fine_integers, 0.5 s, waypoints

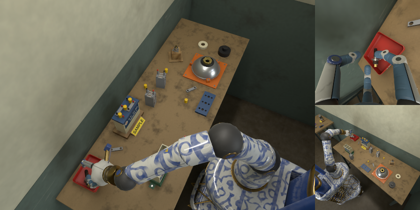R 640 308 111, 74 1 -67, -67 1 -74, 40, tips 0 -27 146, 24 14 146, -24 14 146. Base. Camera 262 444 1043, 25 -47 -85, -89 -45 -2
63975,30770,11091,-17147,17322,-7546,3952,0,-2748,14640,2431,1403,14622,-2387,1410,14633,0,0,0

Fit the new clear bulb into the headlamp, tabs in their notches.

63664,25285,18325,-14670,20718,-5119,2815,0,-2336,14590,1966,1173,14564,-2024,1170,14525,11,22,-3
